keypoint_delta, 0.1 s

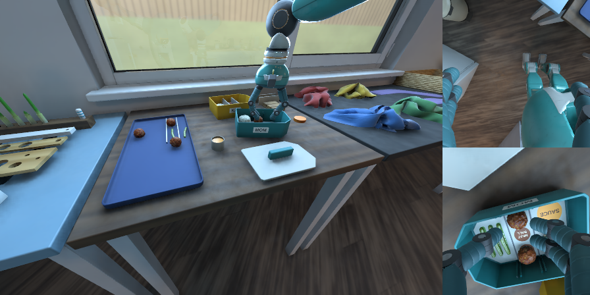R 143 194 454, 0 100 0, -97 0 23, 32, tips 0 -25 146, 12 24 146, -12 24 147. L -303 -158 -126, 0 100 0, 70 0 72, 126, tips 0 75 145, 12 -74 147, -12 -74 147. Base. Head -46 36. Camera 266, 0 58 81, 100 0 0

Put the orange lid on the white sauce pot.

R516490509517499487483499514t500489500i500511500m500511500 L500500500
